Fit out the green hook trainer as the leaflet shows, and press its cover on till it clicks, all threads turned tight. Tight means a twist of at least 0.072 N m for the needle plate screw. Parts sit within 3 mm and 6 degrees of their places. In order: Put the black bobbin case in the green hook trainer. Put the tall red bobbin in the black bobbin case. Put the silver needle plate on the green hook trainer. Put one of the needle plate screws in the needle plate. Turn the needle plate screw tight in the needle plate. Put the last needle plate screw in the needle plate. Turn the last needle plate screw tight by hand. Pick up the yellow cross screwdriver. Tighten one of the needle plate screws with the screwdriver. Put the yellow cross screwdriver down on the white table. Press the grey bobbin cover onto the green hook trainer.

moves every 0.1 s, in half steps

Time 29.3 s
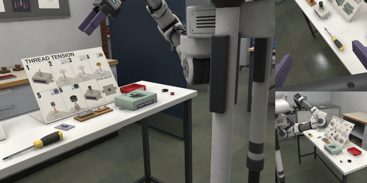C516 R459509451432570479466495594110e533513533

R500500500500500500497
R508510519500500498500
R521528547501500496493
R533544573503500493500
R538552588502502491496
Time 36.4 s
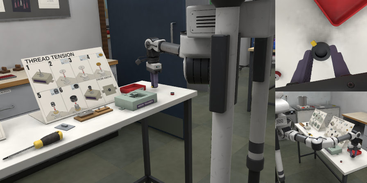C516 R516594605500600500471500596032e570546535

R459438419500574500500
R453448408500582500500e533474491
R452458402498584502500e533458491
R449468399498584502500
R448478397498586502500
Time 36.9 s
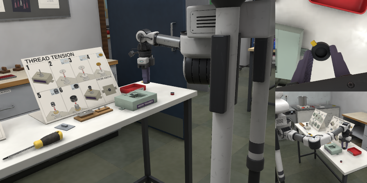C516 R504583581500600501541499591032e578540532

R448490397498586500500
R451500398498584500500
R455512408498576502500e497494503
R460520423498564502500
R471520445498548502500
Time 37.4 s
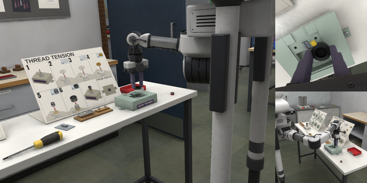C516 R493585558500600501588500548032e579539532

R479516462498532500500
R490508482498518500500
R496504493
hold
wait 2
R502502498
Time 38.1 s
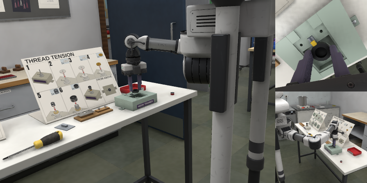C516 R491586555500600500593500537032e578540532

R501506496
R503508495
R503510495
R503510493
R503510493
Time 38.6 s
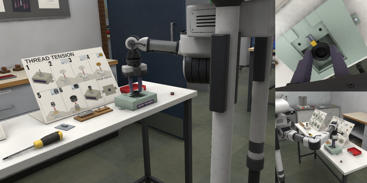C516 R492588554500600500593500537032e579541532

R503510493
R503510495
R503510493
R505510493
R505510493
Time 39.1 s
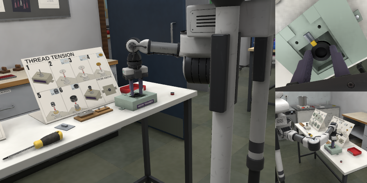C516 R493591552499600500593500538032e580543532

R503510495
R503510495
R503510495
R502510498
R500510500
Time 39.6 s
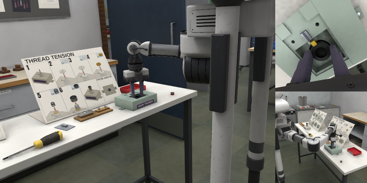C516 R493593551500600500593500537032e581544531

R500512500
R500500500
hold
hold
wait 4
R500500498500502500500
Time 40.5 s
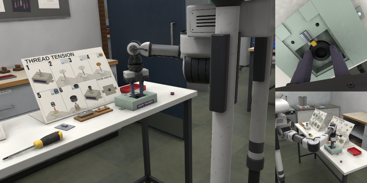C516 R493594551499600500593500537032e581544531

R500502498
R498504498
hold
R500502500
R502504500
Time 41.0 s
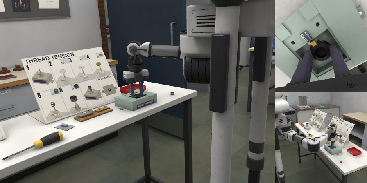C516 R493594550500600500593500537032e581544531

R500506500
R500506500
R500508500
hold
R500500500
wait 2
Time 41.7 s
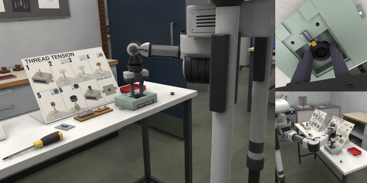C516 R493594550500600500593500537032e581544531

hold
hold
hold
R500500500500500500510
R500500500500500500505
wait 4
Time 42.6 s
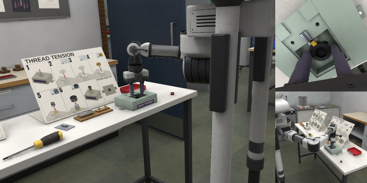C516 R493594550499600500593500537037e581544531

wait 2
R500486500
R503472503
R522460518507504503500
R547462537513510505500
R574474555522514507500
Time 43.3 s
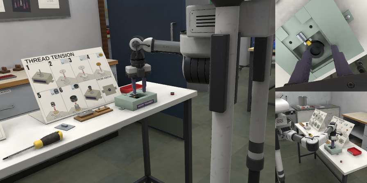C516 R498588554498600505594500534037e585541529

R591488568526518508500
R598502574528520508500
R598510574530518506500
R598518574532518505500e569526444
R596522571531518503500
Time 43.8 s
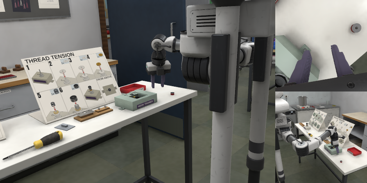C516 R521588572494595530598500519037e605543516

R586528563528518504500
R573530553523514503500
R553526537519510502500
R534518525512508499500
R517510513506504499500
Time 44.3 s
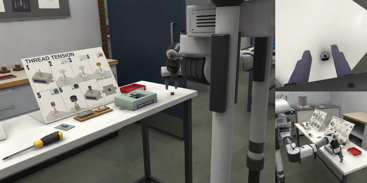C516 R537594584496588547600500507037e614549507

hold
hold
hold
R499516494
R497530488
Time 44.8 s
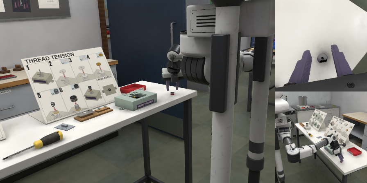C516 R538597584497588548600500507037e615550506

R497530488
R499514496
hold
R500502500
R500502500500500500474
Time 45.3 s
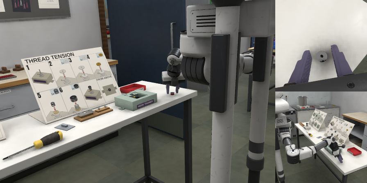C516 R538600583497588548600500507037e615552506

hold
hold
hold
hold
hold
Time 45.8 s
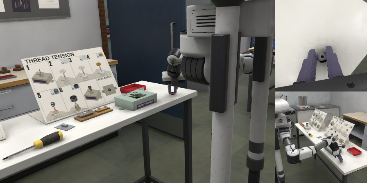C516 R538600583497588548600500507018e615552506

hold
hold
R490470492498496500500
R478442484496492501490
R454432469494484499500
R433444457489480498500
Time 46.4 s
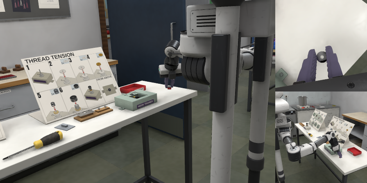C516 R532590579493589545599500514018e614547507

R415460447487476497500
R409474442487476497500
R407486441487478497500
R407492439487478497500
R407498441489478496500
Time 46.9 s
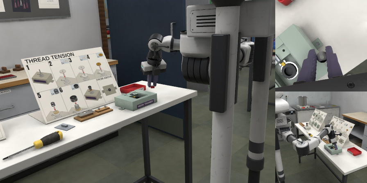C516 R509584564489594533594499534018e603541519

R411504442489478498500
R423512449491480498500
R438520459491482496500
R457522473493488497500
R473522481496492499500
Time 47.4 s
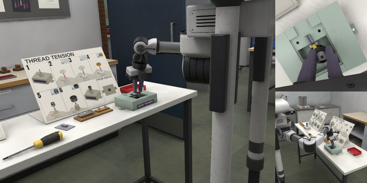C516 R493588553487596525588500547018e590541527

R488514490
hold
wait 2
R500502502
R500506500
R500510500
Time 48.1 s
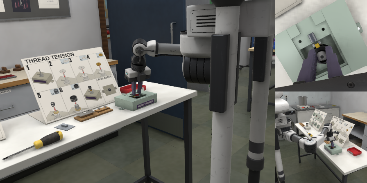C516 R492590553487596524588500548018e589542528

R500512500
R500510502502500500500
R498504502505500503500
R498502502511500506500
R500502502519500510500
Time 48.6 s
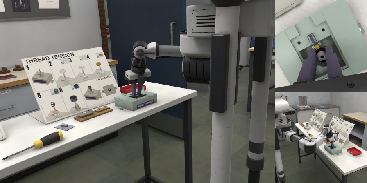C516 R492592553485595528588500548018e590543527

R502504498523500513500
R502506498521500512500
R501506496516500509500
R502504498510498506500
hold
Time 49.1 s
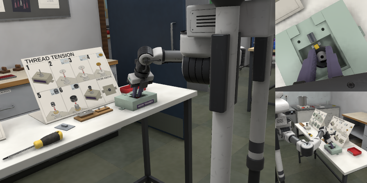C516 R492592552476588542588500548018e596547523

R500504500500500500500
hold
hold
R500502500500500498510
R500502500500500498508
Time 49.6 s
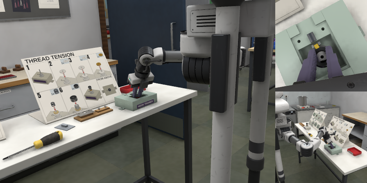C516 R492593552477587543588500548018e596547523

hold
hold
hold
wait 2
R498486500
R495472497498502500505
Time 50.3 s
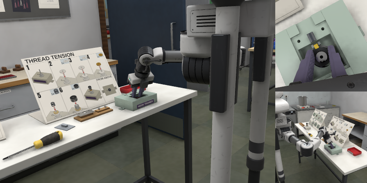C516 R492592552477588542588500548026e596546523

R479462486496516499500
R455464471489532496513
R428476454482548494500
R411490442476558495519e347468559
R404498435475564497500
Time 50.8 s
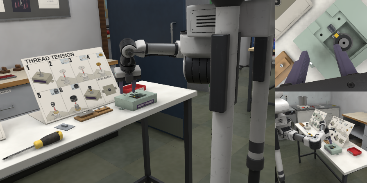C516 R480585544492593537598501520047e573540534

R401504434473566500507
R401510434474568502500
R401514434474566504504
R399518434475566510500
R402522438478564511500
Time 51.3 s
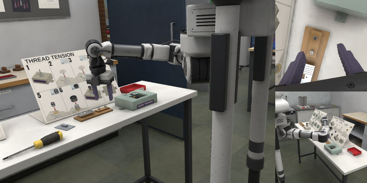C516 R455587528506599515593500462058e538543537

R412524446480558513500
R426524455484550512500
R446520467488538511500
R462516478493526508500
R481508490497512505500e501418506
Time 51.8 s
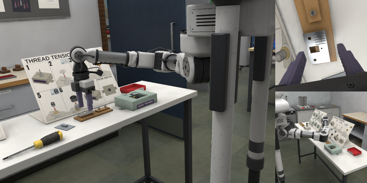C516 R438593517501600501570500429058e524549534

hold
hold
hold
hold
R500500500
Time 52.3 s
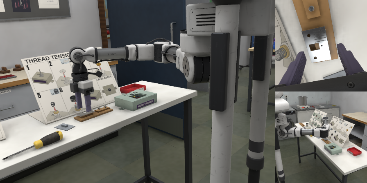C516 R437593517500600500569500428058e525538535

R500502502
R500516508500502500500
R501530514
R501526512
R499514506
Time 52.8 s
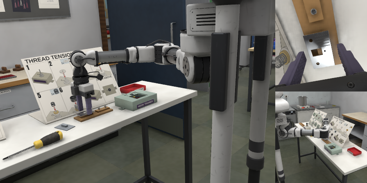C516 R437597518500600500569500427058e525540535

hold
hold
R502500500500500500475
hold
R500500500
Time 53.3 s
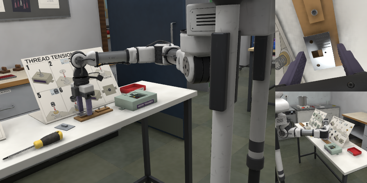C516 R437598519500600500569500428058e526540535

hold
hold
hold
hold
hold
R520478514
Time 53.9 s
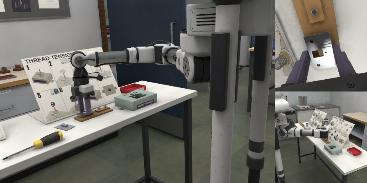C516 R437598519500600500569500428043e525540535

R541458530
R566450549
R579458560
R589468566
R591474568
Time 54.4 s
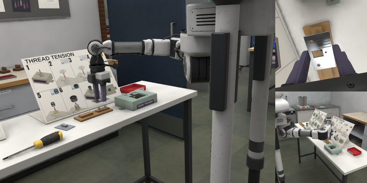C516 R455588532500600500569500427043e543536538

R593480567
R593486569500498498500e585500493
R591494570e582506490
R589504566
R581512560
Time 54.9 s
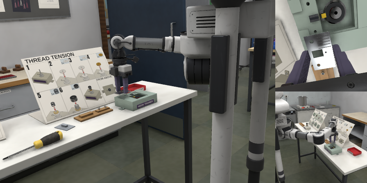C516 R478586549500600500570500428043e565535536

R568520548
R549520536
R532514526
R515508513
hold
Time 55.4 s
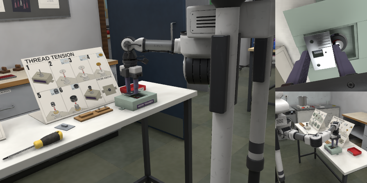C516 R488589557500600500570500428043e574537534

R500500500
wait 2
R500502500
R500508502
R500510502
R500510502
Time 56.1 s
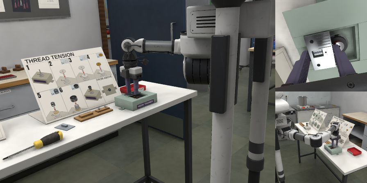C516 R488591557500600500570500428043e574538534

R500508500
R500508500
R500508500
R500500500
hold
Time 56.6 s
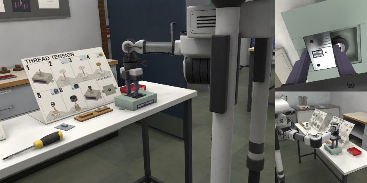C516 R488592557500600500570500428043e574539534

hold
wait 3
R500500500500500500510
R500500500500500500506
hold
hold
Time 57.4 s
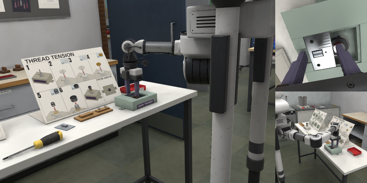C516 R488592557500600500570500428050e574539534

hold
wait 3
R500494500
R498486498500496500497
R488476490500472500500
R476470483500444500500
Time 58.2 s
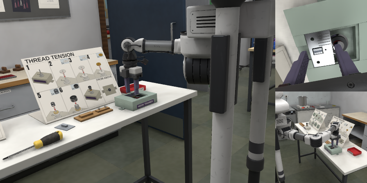C516 R487589556500600500574500433049e574537534

R464476475500422500500
R459486472500410500490
R455496471500406500500
R455498471500404500495
R457500471500404500500e463510508
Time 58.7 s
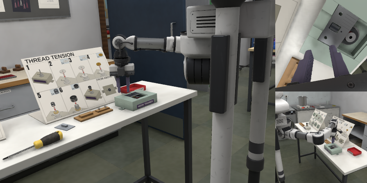C516 R477586549500600500600500503031e565535536

R457500471500404500497
R457504471500404500500
R457506471500404500497
R457508471500404500500
R457512473500404500500
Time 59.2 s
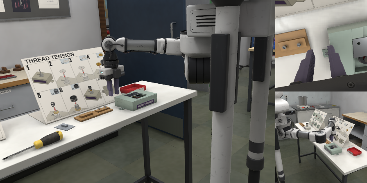C516 R466587542500600500564500577025e555537538

R457516473500404500500
R459518474500408500500
R466516477500420500500e467514501
R476514483500436500500
R486510491500462502500
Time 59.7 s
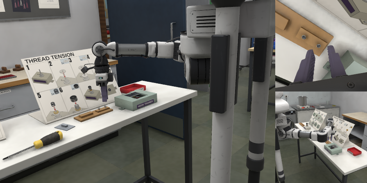C516 R457591536500600499495501600025e546539538

hold
hold
hold
R503512497
R505524497
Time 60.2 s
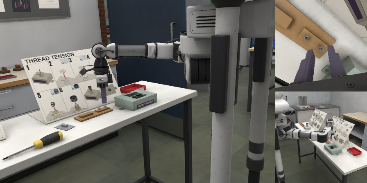C516 R456593535500600500489500599025e546540538

R505530497
R502524500
R502516500
R500510500
hold
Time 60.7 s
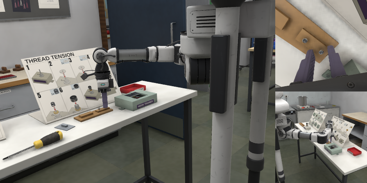C516 R457598535500600500489500599025e547542538

hold
R500500500500500500475
hold
hold
hold
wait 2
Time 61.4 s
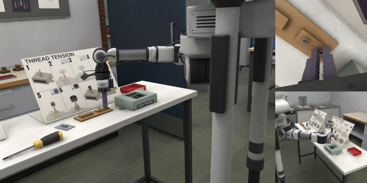C516 R457598535500600500489500599007e547543538

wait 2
R500490500
R502476500500496500500
R510456506502476500500
R520446514502450498500
R530452526500426498500
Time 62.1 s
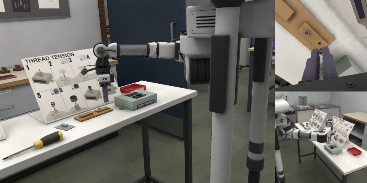C516 R459590536500600500472500596007e548538538

R540468534500410498500
R548480539500404500500e540498497
R550484540500402500500e546504496
R550488542500402498500e542502495
R551488544500402498500e540500495
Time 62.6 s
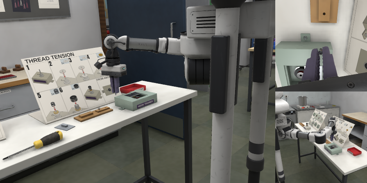C516 R470584546500600500411500545007e559537537

R550490542500402498500e538498494
R550492542500402500500e541502493
R550500540502402500500
R548498541502402500500
R548508539502402498500
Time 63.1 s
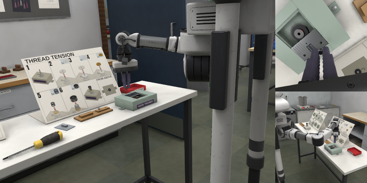C516 R483583556500600500407500462007e569537535

R545512537500406498500
R535518529500420498500e523514495
R525520519500440500500
R512512510502468500500
R503502503502488500500
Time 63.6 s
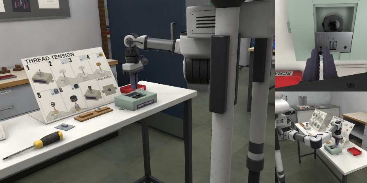C516 R490586563500600500445500416007e575540534

hold
hold
hold
R500502502
R500508502
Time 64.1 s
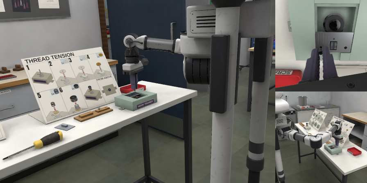C516 R490587563500600501446500416007e574540534

R500512502498500500500
R500512500
R498510500
R498510500
R500510500
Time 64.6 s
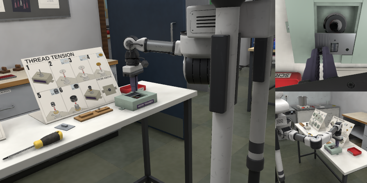C516 R490589563500600500446500416007e574541534

R502510500
R500510500
hold
R500500500
hold
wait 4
